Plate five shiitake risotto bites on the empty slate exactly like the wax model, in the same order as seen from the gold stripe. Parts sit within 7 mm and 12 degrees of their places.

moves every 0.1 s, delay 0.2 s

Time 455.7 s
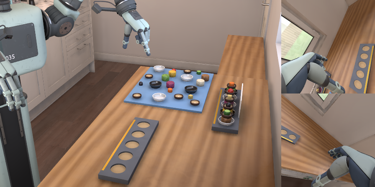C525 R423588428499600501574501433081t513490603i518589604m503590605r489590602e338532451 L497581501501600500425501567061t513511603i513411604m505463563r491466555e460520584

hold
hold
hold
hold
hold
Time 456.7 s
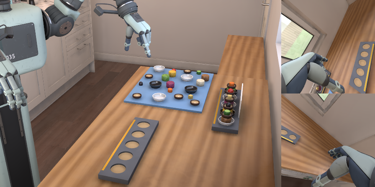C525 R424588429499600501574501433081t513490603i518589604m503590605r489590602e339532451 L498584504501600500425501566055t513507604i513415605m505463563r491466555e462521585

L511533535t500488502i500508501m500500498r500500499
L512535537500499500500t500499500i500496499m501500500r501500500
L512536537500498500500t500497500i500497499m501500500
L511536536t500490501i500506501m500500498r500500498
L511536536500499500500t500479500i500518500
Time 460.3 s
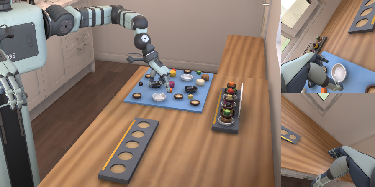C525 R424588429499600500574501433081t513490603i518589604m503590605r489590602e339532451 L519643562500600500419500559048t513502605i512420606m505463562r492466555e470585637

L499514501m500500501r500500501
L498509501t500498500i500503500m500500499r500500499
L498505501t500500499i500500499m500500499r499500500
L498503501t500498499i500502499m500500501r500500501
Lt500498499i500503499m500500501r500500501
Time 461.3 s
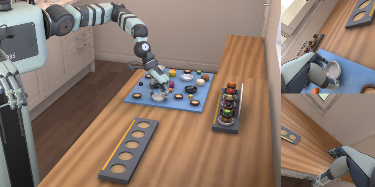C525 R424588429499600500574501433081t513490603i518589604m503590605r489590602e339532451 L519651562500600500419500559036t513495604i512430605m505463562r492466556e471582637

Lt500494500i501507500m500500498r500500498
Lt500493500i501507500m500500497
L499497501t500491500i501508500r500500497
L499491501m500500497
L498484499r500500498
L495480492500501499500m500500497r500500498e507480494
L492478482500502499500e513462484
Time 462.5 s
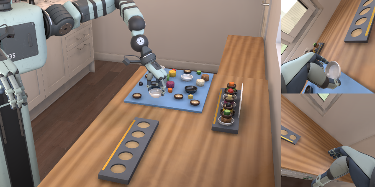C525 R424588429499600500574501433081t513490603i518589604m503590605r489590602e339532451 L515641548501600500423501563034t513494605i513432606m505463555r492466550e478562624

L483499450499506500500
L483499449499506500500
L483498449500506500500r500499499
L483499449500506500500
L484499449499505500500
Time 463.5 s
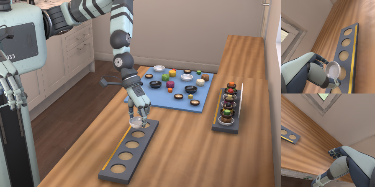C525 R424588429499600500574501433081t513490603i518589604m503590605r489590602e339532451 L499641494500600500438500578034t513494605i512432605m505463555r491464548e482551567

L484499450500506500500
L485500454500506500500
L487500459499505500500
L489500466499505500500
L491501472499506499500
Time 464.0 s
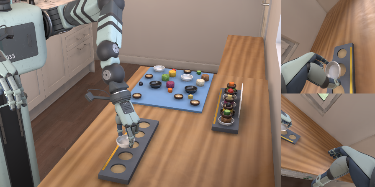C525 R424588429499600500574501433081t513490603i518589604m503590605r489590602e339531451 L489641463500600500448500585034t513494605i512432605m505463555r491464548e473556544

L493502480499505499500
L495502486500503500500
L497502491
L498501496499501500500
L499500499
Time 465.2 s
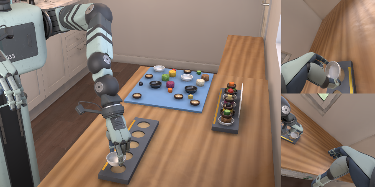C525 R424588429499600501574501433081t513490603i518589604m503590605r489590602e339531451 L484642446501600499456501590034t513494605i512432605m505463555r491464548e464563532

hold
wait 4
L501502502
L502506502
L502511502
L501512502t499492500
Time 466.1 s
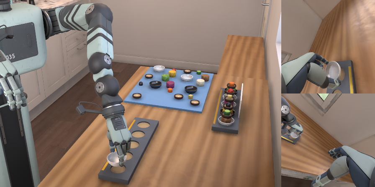C525 R424588429499600501574501433081t513490603i518589604m503590605r489590602e339531451 L485643446501600499456501590034t513494605i512432605m505463555r491464548e465564532

L500511502
L500508502
L500504502
L500501502
hold
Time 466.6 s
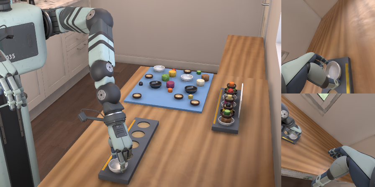C525 R424588429499600501574501433081t513490603i518589604m503590605r489590602e339531451 L486649447501600499456501590034t512494605i512432605m505463555r491464548e465568531

hold
Lt500496500i500504500
Lt500501500i500501500
Li500499500
hold
Lt500501500i500499500
L500497501i500499500
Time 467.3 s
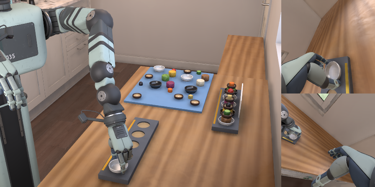C525 R424588429499600501574501433081t513490603i518589604m503590605r489590602e339531451 L486650447501600499456501590036t512496605i512431605m505463555r491464548e465568531

L500493501t500505500i500495500
L500488503t500508500i500490500m500500504r500501503
L503483509500499500500i500491500m500500505r500501504
L508481516500498500500t501500500i501497500m500500505r500501505e510487513
L514485529500498500500t501501500i501497500m500500504r500501504e518486523
L520492541500498500500r500501503
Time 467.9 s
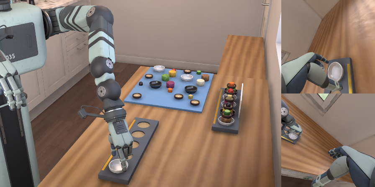C525 R424588429499600501574501433081t513490603i518589604m503590605r489590602e339531451 L486645448501600499455501590048t512503605i512421605m505463558r492465551e466564533

L524496547500497500500t500501500m500500502
L524498548500497500500r500500501
L524498548500498500500t500499500
L524499548500498500500
L524500548500497500500e516497540
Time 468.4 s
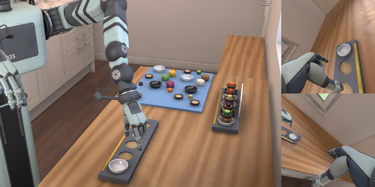C525 R424588429499600501574501433081t513490603i518589604m503590605r489590602e339532451 L496641466501600499452501587051t513504605i513418605m505463562r492466555e477556550

L524500548501497500500e514500541
L524499548501497500500e510499540
L523499548500497501500
L523499547500497501500
L524499548500497500500
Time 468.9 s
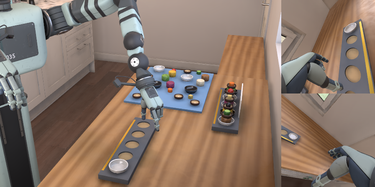C525 R424588429499600501574501433081t513490603i518589604m503590605r489590602e339532451 L510641494501600500447501585050t513503605i513418605m505463562r492466555e485554573

L524499547
L524499547500498500500
L524499547500497500500
L524499547500497500500e496508535
L524499547500497500500e495511534
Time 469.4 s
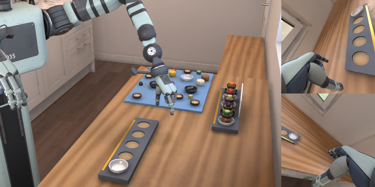C525 R424588429499600500574501433081t513490603i518589604m503590605r489590602e339532451 L522641518501600499444501583050t513503605i513418605m505463562r492466555e485554595

L523499547501497500500
L523499547501497500500
L524499547500497499500
L524499547500497499500
L523500546500497500500
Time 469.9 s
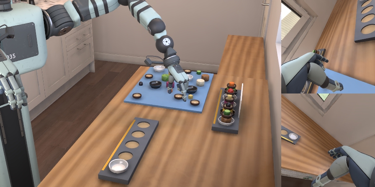C525 R424588429499600500574501433081t513490603i518589604m503590605r489590602e339532451 L537641546500600500438501579050t513503605i513418605m505463562r492466555e482559614

L521501543500497500500
L519502539501497500500
L516503533501497500500
L512504527
L509505520500498500500
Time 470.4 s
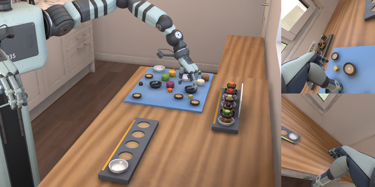C525 R424588429499600500574501433081t513490603i518589604m503590605r489590602e339532451 L548642568501600499435501576050t513503605i513418605m505463562r492466555e479564623

L506505514
L503504508500499499500
L501503505
L499501502
hold
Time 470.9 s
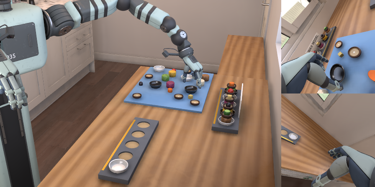C525 R424588429499600500574501433081t513490603i518589604m503590605r489590602e339532451 L554645580500600500432501573050t513503605i513418605m505463562r492466555e479566623

hold
hold
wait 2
L497498499
L497498498
hold
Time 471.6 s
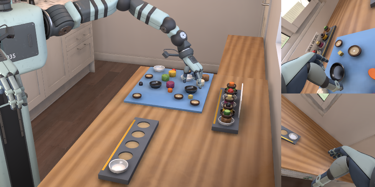C525 R424588429499600500574501433081t513490603i518589604m503590605r489590602e339532451 L555646581501600500432501573050t513503605i513418605m505463562r492466555e479567623

hold
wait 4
L497503501t500497500i500503500
L496508501t500496501i500505501m500500499
L497510501t500499500i500501500m500500501
L498509501t500498500i500502500m500500501
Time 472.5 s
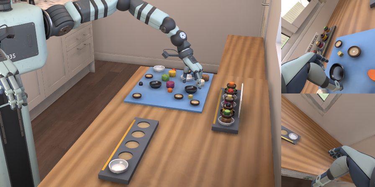C525 R424588429499600500574501433081t513490603i518589604m503590605r489590602e339532451 L554646580501600500432501573048t513502605i513419605m505463562r492466555e479567623

L498505500t500498499i500503499
L498502500t500497500
Lt500496500i500504500m500500499
Lt500496500i500506500
hold
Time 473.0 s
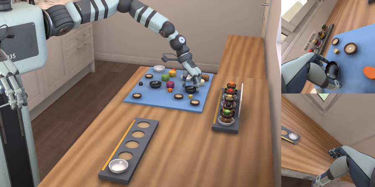C525 R424588429499600500574501433081t513490603i518589604m503590605r489590602e339532451 L554651581501600500432501573042t513498605i513424605m505463563r492466555e480569623

Lt500497500i500505500
Lt500497500i500502500
Li500504500
Lt500494500i500508500m500500498r500500498
Lm500500497
L499498500t500493500i500508500r500500497
L499491500t500492500m500500497
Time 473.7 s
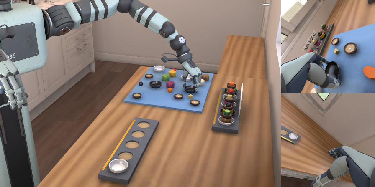C525 R424588429499600500574501433081t513490603i518589604m503590605r489590602e339532451 L554651581501600500432501573034t513494605i513431605m505463561r492466554e480569623

L497483498r500500498e497496504
L493477491m500500497r500500498e496494505
L488475482500501500500
L481480469m500500497r500500498
L475489458500502500500
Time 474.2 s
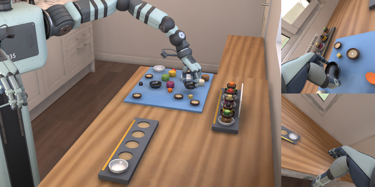C525 R424588429499600500574501433081t513490603i518589604m503590605r489590602e339532451 L553645579501600500432501573034t513494605i512432606m505463557r492466551e478567625

L472494452500503500500
L472497450500503501500m500499499r500499499
L472499451500502501500
L471499452500502500500
L471498452500503500500e509492472
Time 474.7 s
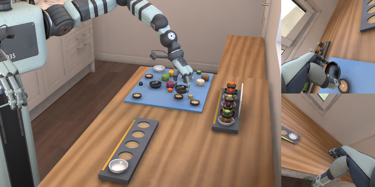C525 R424588429499600500574501433081t513490603i518589604m503590605r489590602e339532451 L539639554500600500435500576035t513494605i512432606m505463554r492466549e480561620

L472498452e509492468
L472499451499502500500
L472499451499503500500
L472499451500503500500
L473499452500502500500
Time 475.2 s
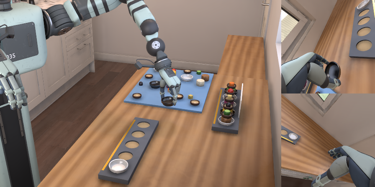C525 R424588429499600500574501433081t513490603i518589604m503590605r489590602e339531451 L525639527500600500438501579035t513494605i512432606m505462554r492465549e484555604

L472499452500502500500
L472499453500503500500
L473499453e496502456
L473499453499502499500
L473500452499503500500
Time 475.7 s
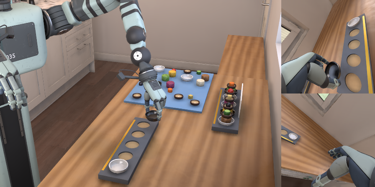C525 R424588429499600500574501433081t513490603i518589604m503590605r489590602e339531451 L510639500500600500442500582035t513494605i512432606m505462554r492465549e485551580

L473500452500503500500
L474501456500502500500
L477503461500502500500
L482505468499502500500
L485507474499502499500
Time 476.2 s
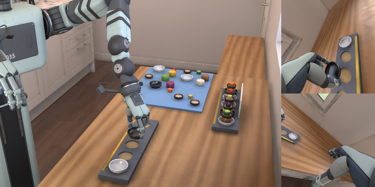C525 R424588429499600500574501433081t513490603i518589604m503590605r489590602e339531451 L496640474500600500446500584035t513494605i512432606m505462554r492465549e479553556

L489507482500502499500
L492507488500502500500
L496506494
L498504498
L499502500
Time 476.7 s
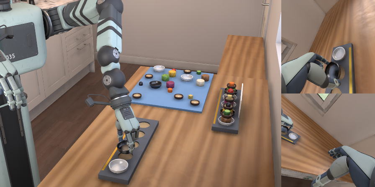C525 R424588429499600501574501433081t513490603i518589604m503590605r489590602e339531451 L490644462501600500449500586035t513494605i512432606m505462554r492465549e473558543

hold
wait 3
L500499502
L501500503
L502500503
hold
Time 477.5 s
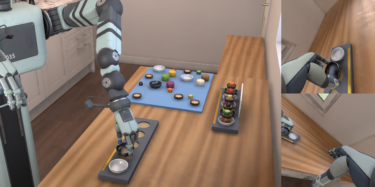C525 R424588429499600501574501433081t513490603i518589604m503590605r489590602e339531451 L490645461501600500449500586035t513494605i512432606m505462554r492465549e473559542

L500499502
hold
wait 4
L499503502
L498507502
L498508501
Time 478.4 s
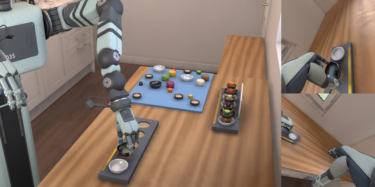C525 R424588429499600501574501433081t513490603i518589604m503590605r489590602e339531451 L490645462501600500449501586035t513494605i512432606m505462554r492465549e473559543

L500506501
L500504501
L500502501
hold
hold
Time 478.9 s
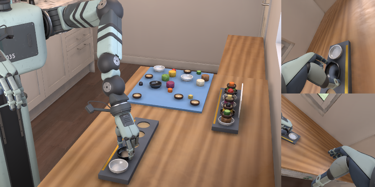C525 R424588429499600501574501433081t513490603i518589604m503590605r489590602e339531451 L490649462501600500449500586035t513494605i512432606m505462554r492465549e473561542

hold
Lt500496500i501504500
L499498502t499500500i500501500
Lt500501500i500499500
hold
Lt501501500i500499500
L500498501t500501500i500499500
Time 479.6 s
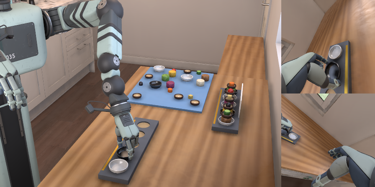C525 R424588429499600501574501433081t513490603i518589604m503590605r489590602e339531451 L490649462501600500449501586036t512495605i513431606m505462554r492465549e473561542

L500494501t500505500i500495500
L500488502t500508500i500490500m500501504r500501503
L503483509500499500500m500500505r500501505e504492509
L506481517500497500500t500502500i500496500m500500505
L513486531500496500500t500501500i500497500m500500505r500500504
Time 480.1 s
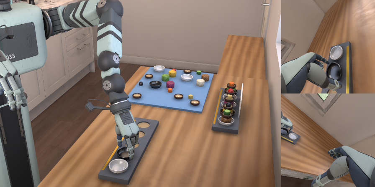C525 R424588429499600501574501433081t513490603i518589604m503590605r489590602e339531451 L490647462501600500449500586044t513500605i512425606m505463555r492465549e473560542

L518491542500496500500t500499500
L520496549500495500500
L521498550500495500500m500500501
L521499550500495500500
L520499550500495500500e512500543
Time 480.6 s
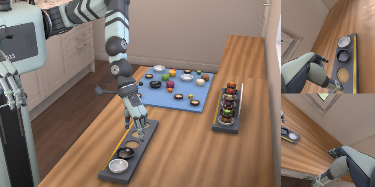C525 R424588429499600501574501433081t513490603i518589604m503590605r489590602e339532451 L496641476501600500444501583050t513503605i512418606m505463561r492466555e479552558

L520500550500495500500
L521500550500495500500
L521499550500495500500
L521499550500495500500
L520499549500495500500
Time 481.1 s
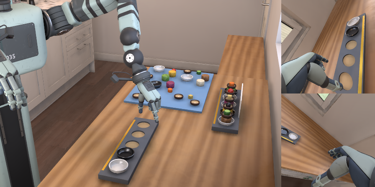C525 R424588429499600501574501433081t513490603i518589604m503590605r489590602e339532451 L507641504501600499436501577050t513502605i512418606m505463562r492466555e485551582

L520499549501495500500e497509543
L521499550501495500500e494512544
L521499549500495500500e491513543
L521499549500495500500e489516541
L520499549500495500500
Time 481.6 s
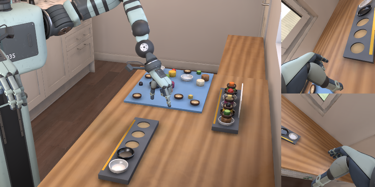C525 R424588429499600500574501433081t513490603i518589604m503590605r489590602e339532451 L520641533501600500428501570050t513502605i512418606m505463562r492466555e483555608

L520499550501494500500
L521498549501494499500
L521498548500495499500e484541532
L520499548500495500500e484554527
L520500549501495500500e487545518
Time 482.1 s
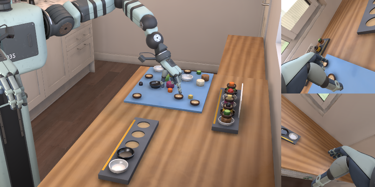C525 R424588429499600500574501433081t513490603i518589604m503590605r489590602e339532451 L532640561501600500422501562050t513502605i512418606m505463562r492466555e475566630

L520499550501495500500e488527511
L519499552501494500500e489514509
L519498549501495499500
L518499545501495499500
L517500541501495500500
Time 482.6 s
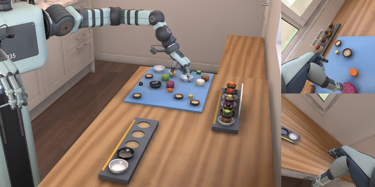C525 R424588429499600500574501433081t513490603i518589604m503590605r489590602e339532451 L543641587501600499416501555050t513503605i512418606m505463562r492466555e467588639

L514502535501495500500
L511502528500495499500
L508503521500495499500
L505503515
L502502509
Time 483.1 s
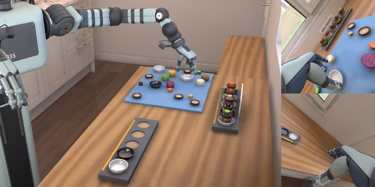C525 R424588429499600500574501433081t513490603i518589604m503590605r489590602e339532451 L552642608501600500412501547050t513503605i512418606m505463562r492466555e467588640

L501502505500499500500
hold
L499499501
hold
hold
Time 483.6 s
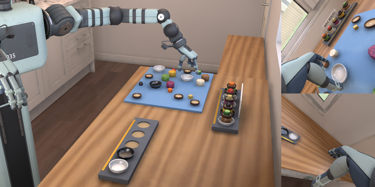C525 R424588429499600500574501433081t513490603i518589604m503590605r489590602e339532451 L554644613501600500410501544050t513503605i512418606m505463562r492466555e467587639

hold
hold
L497499499
L496498498
hold
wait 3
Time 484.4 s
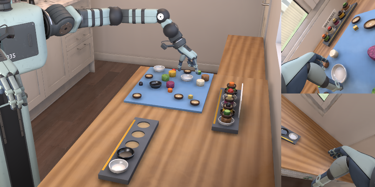C525 R424588429499600500574501433081t513490603i518589604m503590605r489590602e339532451 L553644613501600500410501544050t513503605i512418606m505463562r492466555e467587640

hold
L497503500t500498500i500502500
L496507500i500503500
L496511500t500499500i500502500
L497512500t500496500i500502500m500500499
L498510500t500499500i500499500m500500501
L498507500t500498500i500502500m500500501
L498504500t500496500
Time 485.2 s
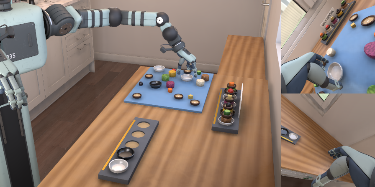C525 R424588429499600500574501433081t513490603i518589604m503590605r489590602e339532451 L553649613501600500410501544046t513500605i513421606m505463562r492466555e466589640

L498502500
Li500502500
Lt500497500
Lt500497500i500502500
Lt500497500
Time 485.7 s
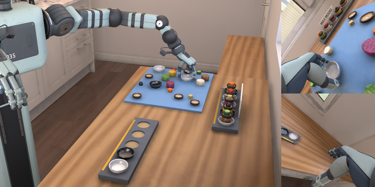C525 R424588429499600500574501433081t513490603i518589604m503590605r489590602e339532451 L553651613501600500410501544039t513495605i513424606m505463563r492466555e466589640

Lt500497500i500502500
Lt500497500
Lt500497500
Lt500497500i500502500
L498498500t500499500i500500499m500500499
L498492500t500495500i500505500m500500498r500500498
L498484499m500500497
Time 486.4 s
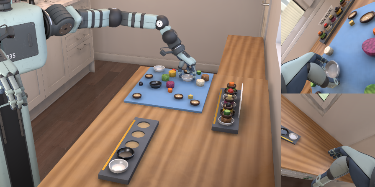C525 R424588429499600500574501433081t513490603i518589604m503590605r489590602e339532451 L553651613501600500410501544034t513491605i513426606m505463563r492466555e466589640

L495477493t500493499i500507500m500500497r500500497
L491475484500501500500m500500497
L486479471500502500500m500500497r500500498
L481486459500502500500r500500498
L478493453500502500500m500500497r500500498
